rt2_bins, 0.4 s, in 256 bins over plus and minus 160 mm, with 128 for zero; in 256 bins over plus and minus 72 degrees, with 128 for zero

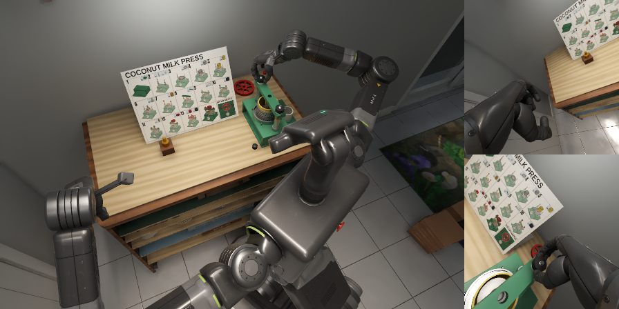R 457 -371 212, 0 0 -100, 100 1 0, 25, tips 14 28 124, 24 68 125, 7 68 125, -10 41 59, -21 40 54. L 373 368 321, -1 0 -100, -98 18 1, 21, tips 17 -22 107, 17 -72 108, 6 -43 74, -10 -40 66, -22 -39 60. Base. Camera -56 354 977, 37 -41 -83, -73 -69 1

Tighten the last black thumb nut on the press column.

0 129 129 128 128 128 49 229 128 128 128 128 128 128 128 128 128 128 129 126 128 129 127 128 128 128 128 128 128 200 128 128 128 128 128 128 128 128 128 128 128 128 128 128 128 128 128 128
